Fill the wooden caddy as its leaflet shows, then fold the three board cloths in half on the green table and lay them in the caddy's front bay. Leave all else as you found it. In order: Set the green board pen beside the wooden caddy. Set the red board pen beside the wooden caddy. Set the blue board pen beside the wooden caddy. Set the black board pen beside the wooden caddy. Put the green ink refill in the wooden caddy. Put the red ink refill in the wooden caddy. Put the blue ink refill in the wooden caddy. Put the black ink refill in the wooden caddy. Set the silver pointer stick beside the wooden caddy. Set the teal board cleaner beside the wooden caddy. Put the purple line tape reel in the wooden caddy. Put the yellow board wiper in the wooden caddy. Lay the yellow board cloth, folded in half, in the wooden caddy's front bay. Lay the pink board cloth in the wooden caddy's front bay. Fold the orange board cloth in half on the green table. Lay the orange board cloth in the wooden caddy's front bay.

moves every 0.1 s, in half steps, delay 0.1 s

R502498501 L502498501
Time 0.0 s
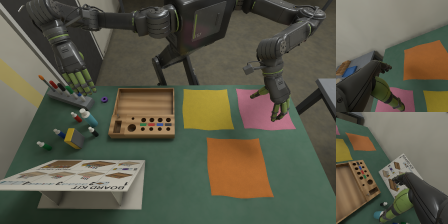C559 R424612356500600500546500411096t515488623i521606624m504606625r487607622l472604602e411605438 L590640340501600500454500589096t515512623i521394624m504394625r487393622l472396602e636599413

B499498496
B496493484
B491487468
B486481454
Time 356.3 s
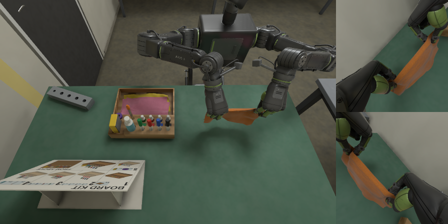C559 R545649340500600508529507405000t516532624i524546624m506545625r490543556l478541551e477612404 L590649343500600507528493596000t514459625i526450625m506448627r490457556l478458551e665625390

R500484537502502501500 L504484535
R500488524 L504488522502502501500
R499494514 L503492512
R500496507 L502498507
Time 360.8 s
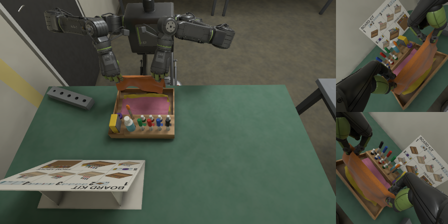C559 R440645384500600509527508404000t516532624i524546624m506545625r490543556l478541551e369609443 L485645386500600509531492595000t514459625i526450625m506448627r490457556l478458551e562623427

hold
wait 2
R501502498 L503504500
R501508498 L504508498
R505516496 L505516496
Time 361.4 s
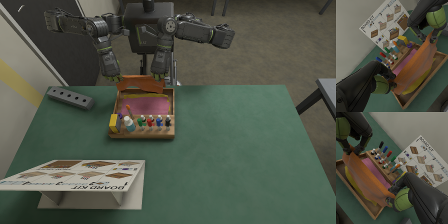C559 R440645384500600508527508404000t516532624i524546624m506545625r490543556l478541551e369609443 L485646387500600509531492595000t514459625i526450625m506448627r490457556l478458551e562623427

R506522495 L506524495
R508530493503500500500 L509530491503500500500
R507534490 L508532489
R505534486502498501500 L508534486
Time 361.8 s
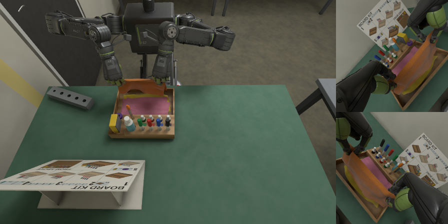C559 R442651383501600510527509404000t516532624i524546624m506545625r490543556l478541551e370611442 L487651385500600510531491595000t514459625i526450625m506448627r490457556l478458551e563626427

R503532485 L506532485
R503530482 L503530480
R502528477 L502528477
R499526474 L500526476
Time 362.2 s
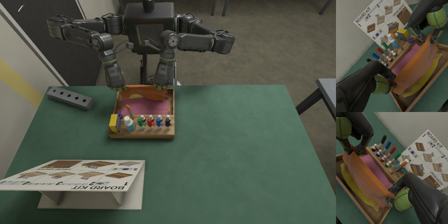C559 R443658378500599510528510404000t516532624i524546624m506545625r490543556l478541551e371615438 L487659380500599510531490595000t514459625i526450625m506448627r490457556l478458551e564631426

R497524473498500499500e507508490 L500524473
R499522474 L500522476497500500500
R498518479497500500500 L500518480
R501512486 L501512486
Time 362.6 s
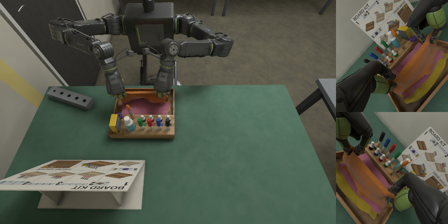C559 R442663373500600510528509404000t516532624i524546624m506545625r490543556l478541551e372616437 L487663376500600509531491595000t514459625i526450625m506448627r490457556l478458551e563633425

R500506490 L500508490
hold
hold
hold
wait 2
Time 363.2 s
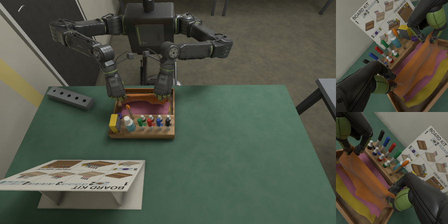C559 R442664372500600509527508404000t516532624i524546624m506545625r490543556l478541551e373617436 L487664374500600509531491595000t514459625i526450625m506448627r490457556l478458551e563634424

hold
R500496503 L502496501
R499490504 L502488504
R500478507 L501478508
R500468510 L502468511
R501462516 L501462516
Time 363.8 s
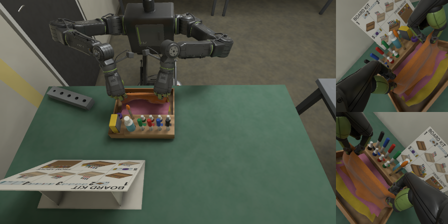C559 R442662372500600509527508404000t516532624i524546624m506545625r490543556l478541551e373616436 L487662374500600509531491595000t514459625i526450625m506448627r490457556l478458551e563633425

R500458520 L502460521
R500460527 L501460526
R502464531 L503464530
R501476533 L502476534
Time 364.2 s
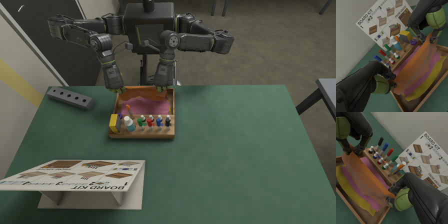C559 R443653377500600509527508404000t516532624i524546624m506545625r490543556l478541551e372612439 L487653379500600509531492595000t514459625i526450625m506448627r490457556l478458551e563627426

R501486533 L501486533
R498494526e491492513 L501492526
R500496517 L501496516
L501498508
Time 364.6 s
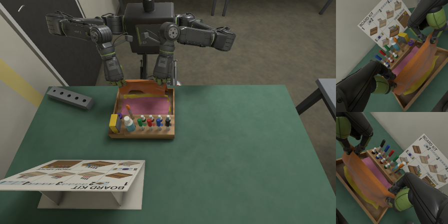C559 R443650383500600508528508404000t516532624i524546624m506545625r490543556l478541551e370610442 L487650385500600509531492595000t514459625i526450625m506448627r490457556l478458551e564626427

hold
hold
hold
hold
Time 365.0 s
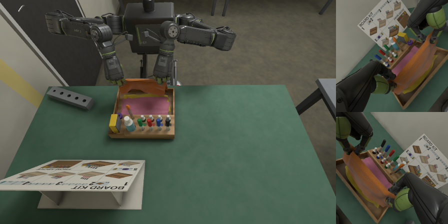C559 R443650384500600509528508404000t516532624i524546624m506545625r490543556l478541551e370610442 L487650386500600509531491595000t514459625i526450625m506448627r490457556l478458551e564626427

hold
hold
hold
hold
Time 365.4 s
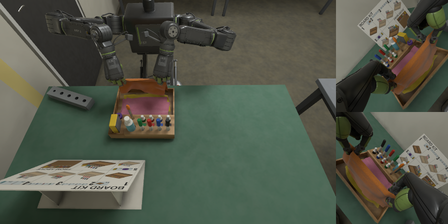C559 R443650384500600509528508404000t516532624i524546624m506545625r490543556l478541551e370610442 L487650386500600509531491595000t514459625i526450625m506448627r490457556l478458551e564626427

hold
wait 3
R499504502 L502504501
R499508504 L500508503
R499516504 L502516504
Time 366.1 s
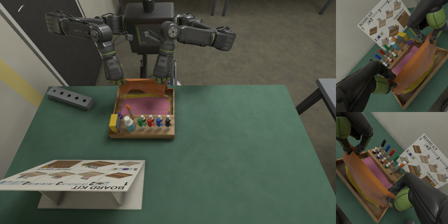C559 R443651384500600509528508404000t516532624i524546624m506545625r490543556l478541551e370610442 L487651386500600509531491595000t514459625i526450625m506448627r490457556l478458551e564626427

R499524504503500500500 L502524504503500500500
R500532497 L501532498
R500534490 L500536490
R499532484 L500534483
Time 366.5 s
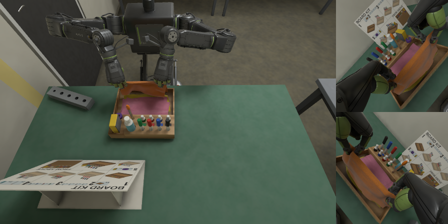C559 R443657383500600510527510404000t516532624i524546624m506545625r490543556l478541551e369613440 L487657386500599510531490595000t514459625i526450625m506448627r490457556l478458551e565630427

R500530480 L500530480
R499528477 L500528476
R499526474 L500526473
R498526472 L500526473
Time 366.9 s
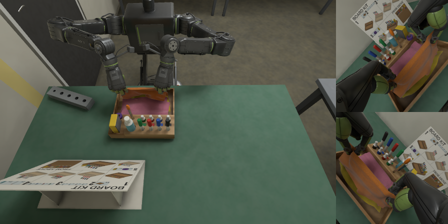C559 R443663379500599510527510404000t516532624i524546624m506545625r490543556l478541551e370616438 L487663381500599510531490595000t514459625i526450625m506448627r490457556l478458551e565632426

R500524470497498500500e511506488 L501524471497500500500
R500524473494498501500e508510489 L501524471494500501500
R498522472494500501500e505514489 L501524471494500501500
R498524472496500499500e507516488 L500524473496500499500
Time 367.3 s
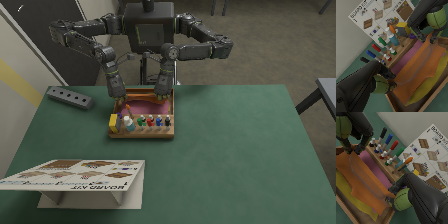C559 R443668373500600508528508404000t516532624i524546624m506545625r490543556l478541551e372618436 L487668375500600508531492595000t514459625i526450625m506448627r490457556l478458551e564636425

R500524473496500499500e505514489 L500526473494498501500
R499524477494500501500 L499524477494500501500
R499520482494500501500 L501520481496500499500
R499516487 L501516488496500499500
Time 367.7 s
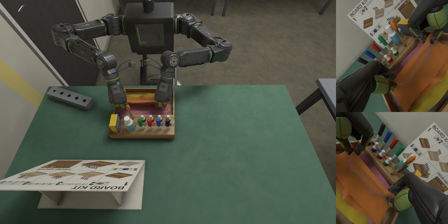C559 R442674367500600504528504404000t516532624i524546624m506545625r490543556l478541551e373621433 L487674369500600505531495595000t514459625i526450625m506448627r490457556l478458551e563639424

R499508492 L500510493
L501504496
R500500500
hold
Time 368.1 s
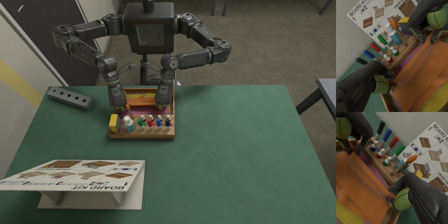C559 R442675365500600504528504404000t516532624i524546624m506545625r490543556l478541551e374622433 L487675367500600504531496595000t514459625i526450625m506448627r490457556l478458551e563640424

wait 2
R499500502t502526491i495489495 L500500503t504470486m499518490
R499502502t501518494i498497498m500497496r500499502l500500501 Lt503481491i497504497m500509493r500501502l500501501
Rt500505499i499511501m501511500r500498506l500499503 L502500504t501501498i499493500m501495497r500502506l501502506
R499500504t499496500i500520502m500517500l501498505 Lt501513499i499485500m500486498r501503507
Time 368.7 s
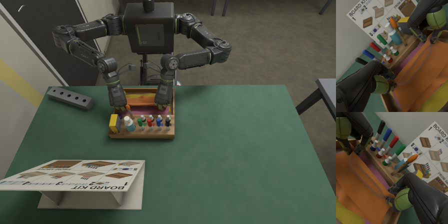C559 R442675365500600504528504404000t516532624i524545624m506546625r490543556l478542551e374622433 L487675368500600504531497595000t514459625i525450625m506448627r490458556l478458551e563640424

R501500506t498493501i500515500m500519501 L500502503t500516500i499486500m499486499r500501507l500501504
Ri500513499r500500502l500500502 Lt499514501i499489500l500500502
R500496503498500499500i500505500m500505501r500500502l500500502 L500496503t500505500i499496500m500497500r500500502l500500502
R500492503t500499500r500500502 L500492503t500501500r500500501
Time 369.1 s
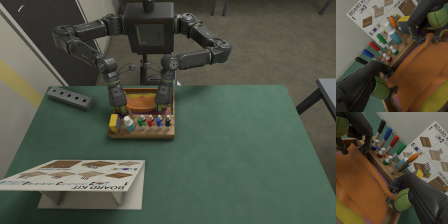C559 R442676366500600504528504404022t515528624i524564625m507566625r490541562l478540556e373622433 L487676368500600504531497595023t515472624i524434625m506433625r490460565l478460557e563640424

R500484503m500499500r500500502 L500484503497500500500m500501500r500500501
R500480503497500500500l501500502 L500478503l500500501
R500476503r500499501 L500474503
R502472504497500500500r500499501 L499472504497500500500
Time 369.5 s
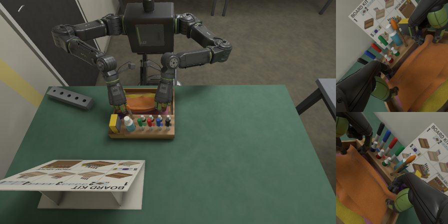C559 R442673366500600503528502404024t515527624i524566626m506566625r490541565l478539558e373622433 L487673368500600502531498595025t515473624i524433625m506433625r490460566l478460559e563639424

R502470504r500499501 L499472504l501501501
R502472504 L501472506
R500474503497500500500 L499474504498500499500
R500478503 L500478503
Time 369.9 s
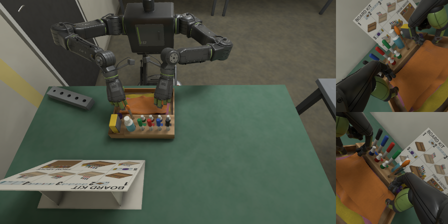C559 R442667366500600501527501404024t515527624i524566626m507566625r490540566l479540559e373619434 L487667369500600501531499595025t515473624i524433625m506434625r490460566l479461560e563636424

R499484504 L500484503
R500490503 L500490503499500502500
R500494503e503492502 L500494503
hold
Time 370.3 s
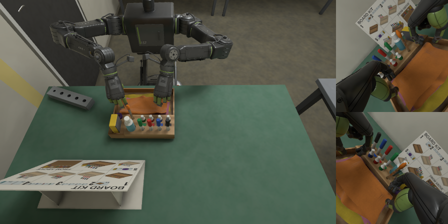C559 R442664367500600500527500404024t515527624i524566626m507566625r490540566l479540559e373618435 L487664369500600500531500595025t515473624i524433625m506434625r490460566l479461560e563635424

hold
hold
R499494504t500488500i500512500m500512500 L501494506t500513500i500487500m500487500
R500488510t500477500i500524500m500523500 L501488508t500525500i500475500m500476500
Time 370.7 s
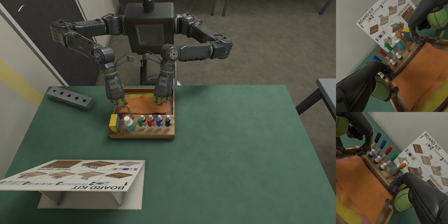C559 R442664367500600500528500404029t515525624i524569626m507569626r490540566l479540559e373617435 L487664369500600500531500595030t515475624i524430625m506431625r490460566l479461560e563635424

R499478519t500467500i500533500m500532500 L503480517t500531500i500467500m500471501
R497472528t500474499i500527498m500529499 L504472525t500525500i500476500m500472500
R496468536t500483498 L506466532t500517498
R493464540i499505498 L509464536i500495499
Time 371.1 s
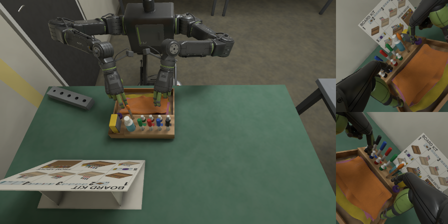C559 R442660371500600500528500404094t515493624i524602625m507602626r490540566l479540559e372616437 L488660373500600500531500595094t515507624i524397625m506398626r490460566l479461560e564633425

R491464540i500504499 L512466538
R489464542 L515466538
R487468542 L516468539500498500500
R484468543500502500500e482486529 L518468540
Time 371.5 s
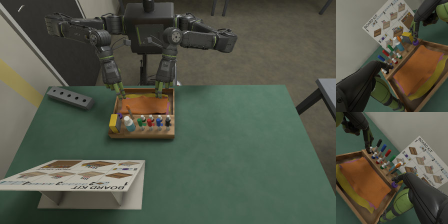C559 R439652380500600500527500404096t515488623i524605625m507607625r490540566l479540559e368613442 L491652381500600500530500595096t515512623i524395624m506394625r490460566l479461560e567629428

R484470543e482486529 L518468540
R484470543e483490527 L519470539501498498500
R484470543500502500500 L517470537
R482470541 L518470540
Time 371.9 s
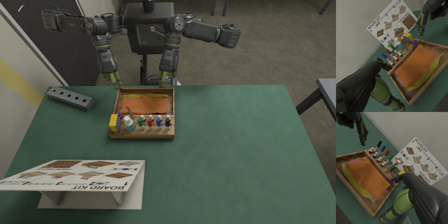C559 R436646389500600500526499404096t515488623i524606624m507607625r490540566l479540559e363611448 L494646389500600500529500596096t515512623i524395624m506393625r490460566l479461560e571626431

R484470543 L519468539500498500500
R485470544502502501500 L517470537
R486472539 L517474535
R489476532 L515476531
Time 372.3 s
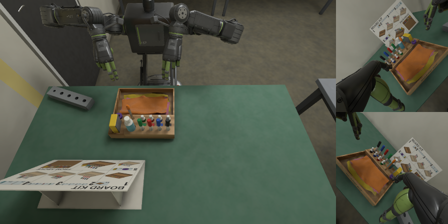C559 R431639399500600500525500403096t515488623i524606624m507607625r490540566l479540559e358609455 L499639398500600500528500596096t515512623i524395624m506393625r490460566l479461560e574623436

R491482523 L511482523500498500500
R495490514 L505490514e506488509
R498494506 L502494507
hold
